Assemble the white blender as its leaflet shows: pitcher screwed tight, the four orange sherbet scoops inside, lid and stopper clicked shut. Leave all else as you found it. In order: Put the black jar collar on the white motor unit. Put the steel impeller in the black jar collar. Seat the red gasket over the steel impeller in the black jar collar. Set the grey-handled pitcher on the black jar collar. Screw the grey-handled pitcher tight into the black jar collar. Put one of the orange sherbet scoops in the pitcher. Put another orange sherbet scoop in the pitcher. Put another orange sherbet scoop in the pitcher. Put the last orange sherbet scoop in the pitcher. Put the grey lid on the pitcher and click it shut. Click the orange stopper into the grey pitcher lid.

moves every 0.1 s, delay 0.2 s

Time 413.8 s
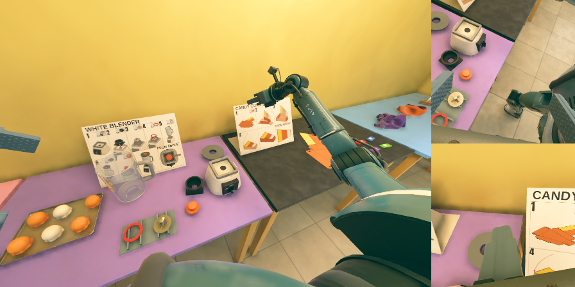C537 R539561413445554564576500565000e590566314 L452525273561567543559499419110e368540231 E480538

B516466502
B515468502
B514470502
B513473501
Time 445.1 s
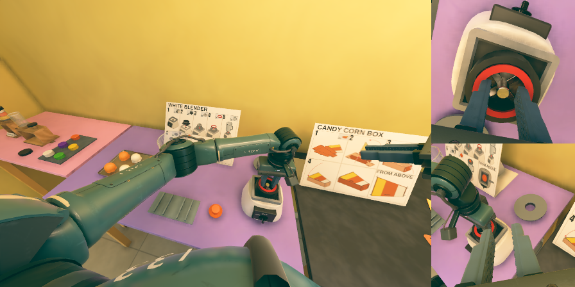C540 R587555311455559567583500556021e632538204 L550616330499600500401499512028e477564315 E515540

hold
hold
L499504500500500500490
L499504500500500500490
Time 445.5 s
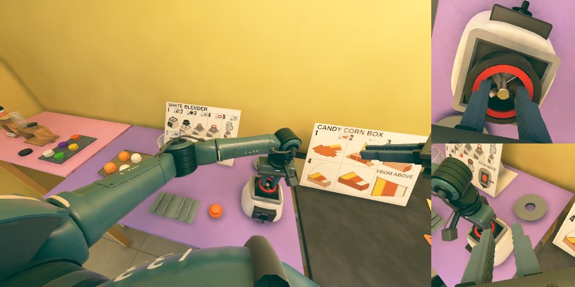C540 R587555311455559567583500556021e632538204 L550616330499600500401499512028e477563315 E515540

hold
L500500500500500500503
L500498500
L501492500
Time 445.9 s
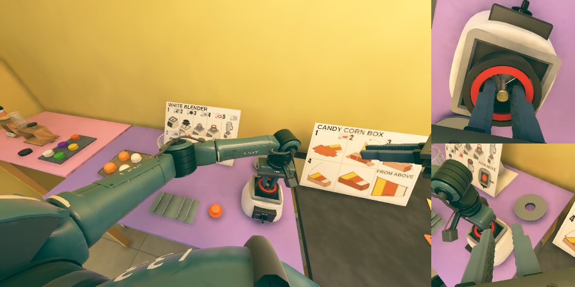C540 R587555311455559567583500556021e632538204 L550617329499600500401499512021e476564315 E515540

L501487500
L500491500
hold
hold
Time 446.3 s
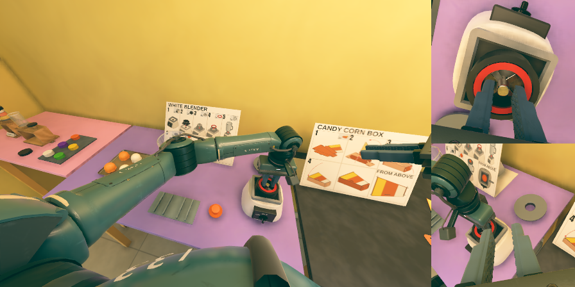C540 R587555311455559567583500556021e632538204 L550614330499600500401499512021e476562315 E515540

L500500500499500500519
hold
hold
hold
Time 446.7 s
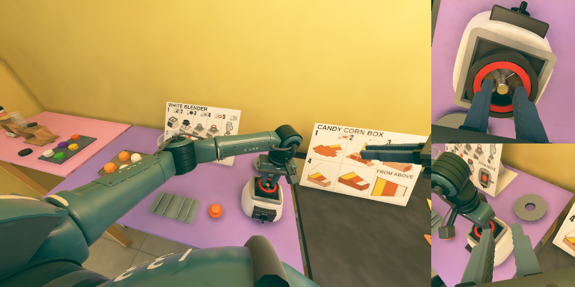C540 R587555311455559567583500556021e632538204 L550614330499600500401499512033e476562315 E515540

hold
L501501500
L501502500
L501503500
L500505501
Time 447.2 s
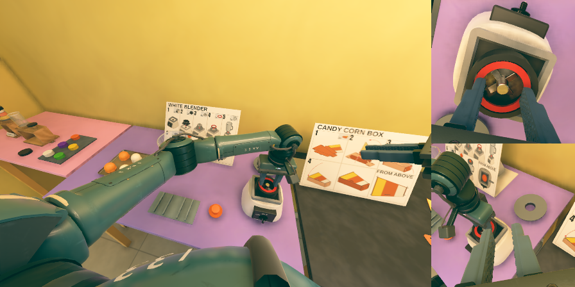C540 R587555311455559567583500556021e632538204 L550614330499600500401499512040e477562315 E515540

L500506500
L500506500
L499508500
L499510500500500500500
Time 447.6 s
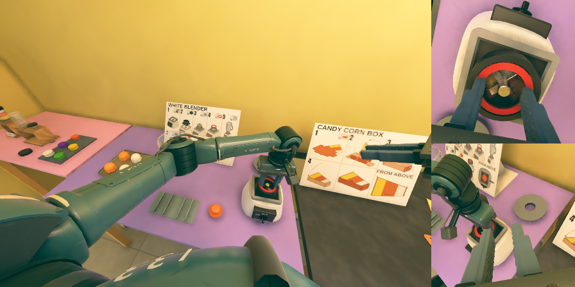C540 R587555311455559567583500556021e632538204 L550615330499600500401499512040e477563315 E515540

L499511500
L499510500
L500510500
L500510500
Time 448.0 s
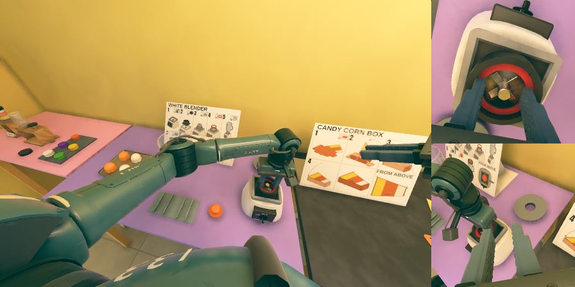C540 R587555311455559567583500556021e632538204 L550617330499600500401500512040e477564315 E515540

L499511500
L499511500
L499511500
L499510500
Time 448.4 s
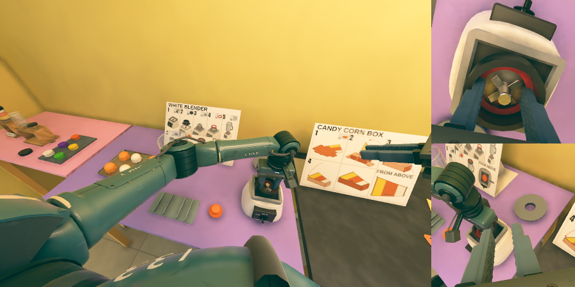C540 R587555311455559567583500556021e632538204 L550620330500600500401500512040e477565314 E515540

L499512500
L499514500
L499517500
L499519500
